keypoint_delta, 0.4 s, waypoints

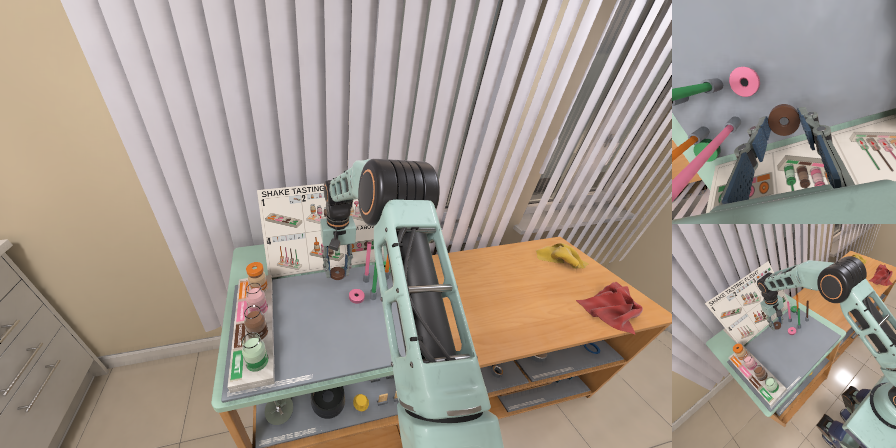R 5 624 652, 0 100 0, -99 0 -16, 48. Base. Camera 699, 0 57 82, 100 0 0

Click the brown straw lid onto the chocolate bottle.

R484461485488500496510500500 B500500500
